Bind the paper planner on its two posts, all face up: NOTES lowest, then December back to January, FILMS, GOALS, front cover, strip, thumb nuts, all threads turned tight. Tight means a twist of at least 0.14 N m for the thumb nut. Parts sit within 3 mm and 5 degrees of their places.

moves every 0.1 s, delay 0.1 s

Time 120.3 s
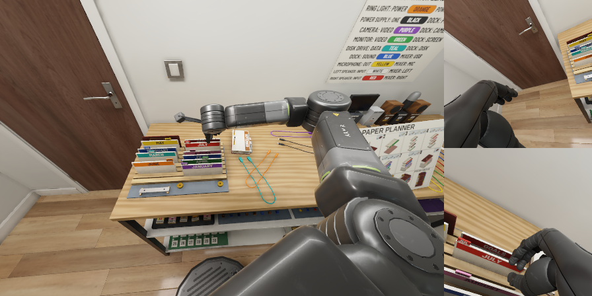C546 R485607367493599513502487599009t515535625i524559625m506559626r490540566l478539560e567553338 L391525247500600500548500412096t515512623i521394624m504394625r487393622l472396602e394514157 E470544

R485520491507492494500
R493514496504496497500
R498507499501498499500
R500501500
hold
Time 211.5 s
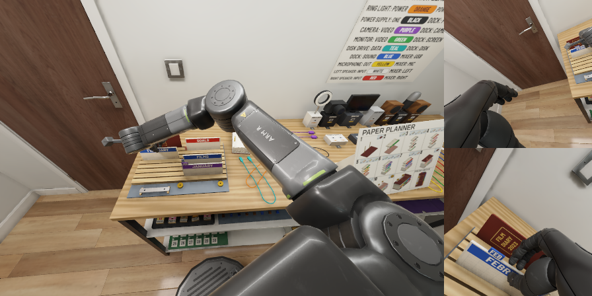C546 R430619368499598519494481598009t515535625i524559626m507559625r490540566l479539559e505546330 L392525247500600500548500412096t515512623i521394624m504394625r487393622l472396602e395513157 E470544

hold
hold
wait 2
R502499500
R503499500
hold
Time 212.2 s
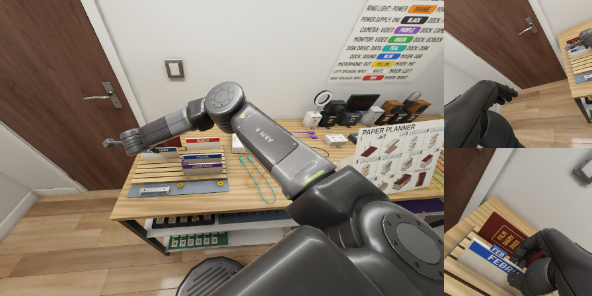C546 R430620368499598519494481598009t515535625i524559626m507559625r490540566l479539559e506546330 L392525247500600500548500412096t515512623i521394624m504394625r487393622l472396602e395513157 E470544

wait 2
Rt500503500i499496500m500497500
Rt500506500i499494500m500495500
Ri500493500
Rt500506500i500494499m499495500
Rt500504498i500496498m499498499
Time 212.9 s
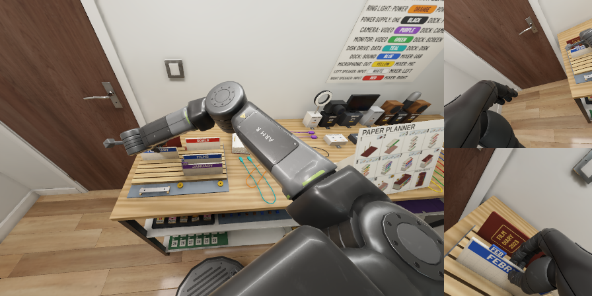C546 R430620368499598519494481598002t515538625i524554627m507555625r490540566l479539559e506546330 L392525247500600500548500412096t515512623i521394624m504394625r487393622l472396602e395513157 E470544

Rt501511496i498494498m499496498r500500498l500500499
Rt502518492i497492496m500494496r500500497l501500497
Rt502519492i497491496m500493496
Rt502518493i498490496r500500497
Rm499492496r500500497l500500498
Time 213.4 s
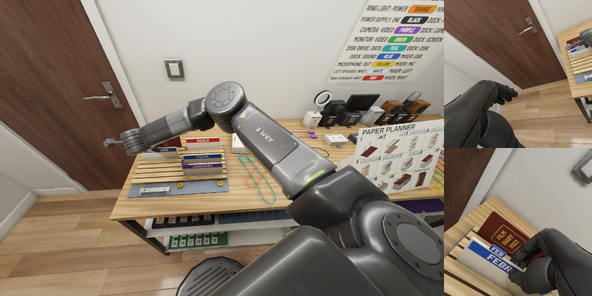C546 R430620368499598519494481598000t515540624i523554626m507554625r490540563l479539557e506546330 L392525247500600500548500412096t515512623i521394624m504394625r487393622l472396602e395513157 E470544

Rl500500498
Rr500500497l500500498
R501498500l500501498
R501489500r500501497l500501498
R501477500
